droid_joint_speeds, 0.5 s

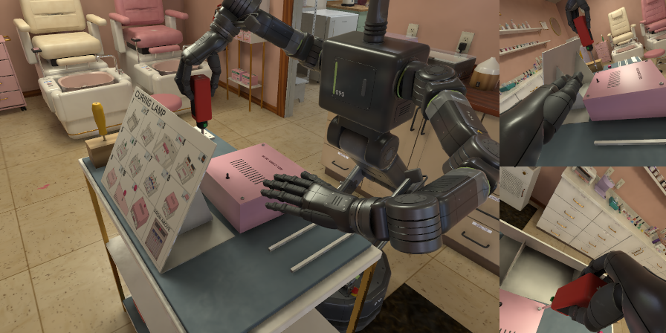R joints 123 15 -96 73 79 -87 68, 602 -59 307, 2 -5 -100, 98 -21 3, 36, tips 14 22 124, 20 72 126, 4 73 126, -13 64 121, -28 67 109. L joints 79 47 -60 49 134 -88 -62, 566 294 148, -14 -50 -85, -38 82 -42, 30, tips 55 -104 74, 27 -144 97, 4 -154 102, -18 -145 98, -40 -122 85. Torso joints 240. Base. Camera 975 626 577, -52 -67 -53, -80 60 2

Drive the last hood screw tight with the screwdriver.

[-0.02, -0.01, 0.00, -0.01, 0.00, 0.01, 0.00, 0.79, 0.000, 0.000, 0.000, 0.000, 0.000, 0.000, 0.000, 0.000, 0.000, 0.000, 0.000, 0.000, 0.000, 0.000, 0.000, 0.00, 0.00, 0.00, 0.00, 0.00, 0.00, 0.00, 0.69, 0.000, 0.000, 0.000, 0.000, 0.000, 0.000, 0.000, 0.000, 0.000, 0.000, 0.000, 0.000, 0.000, 0.000, 0.000, 0.000, 0.000, 0.000, 0.000]
